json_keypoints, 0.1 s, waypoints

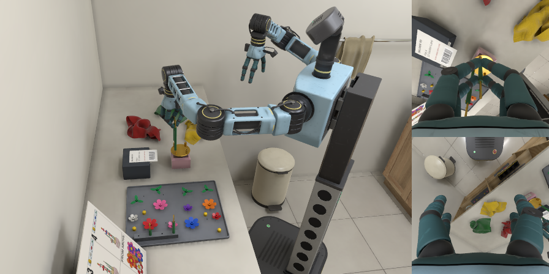R 345 -51 1189, 0 0 -100, 0 100 0, 112, tips 19 -66 131, 19 66 131, -19 66 131, -19 -66 131. L 540 275 1032, 0 0 -100, -33 -94 0, 0, tips 19 7 130, 19 -5 130, -19 -10 131, -19 11 131. Base. Camera -180 1256 1855, 40 -70 -59, -85 -53 6
{"right": {"points": [344.8, -50.8, 1309.2, 344.6, -116.9, 1189.3, 344.6, 14.8, 1189.0], "thumb": [18.6, -65.8, 131.2], "index": [18.6, 65.7, 131.2], "middle": [-18.6, 65.7, 131.2], "ring": [-18.6, -65.7, 131.2]}, "left": {"points": [540.6, 275.0, 1152.2, 537.1, 265.9, 1032.2, 543.7, 284.8, 1032.2], "thumb": [18.6, 6.6, 130.2], "index": [18.6, -4.7, 130.5], "middle": [-18.6, -10.0, 131.0], "ring": [-18.6, 10.7, 131.0]}, "base": [0.0, 0.0, 0.000]}

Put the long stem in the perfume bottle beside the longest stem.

{"right": {"points": [344.6, -50.9, 1309.2, 344.5, -116.8, 1189.2, 344.5, 14.9, 1189.1]}, "left": {"points": [539.8, 276.0, 1140.1, 536.8, 266.4, 1020.1, 543.4, 285.3, 1020.1], "thumb": [18.6, -0.1, 127.1], "index": [18.6, 7.5, 124.4], "middle": [-18.6, 3.7, 125.0], "ring": [-18.6, -3.2, 125.0]}, "base": [0.1, -0.1, -0.001]}
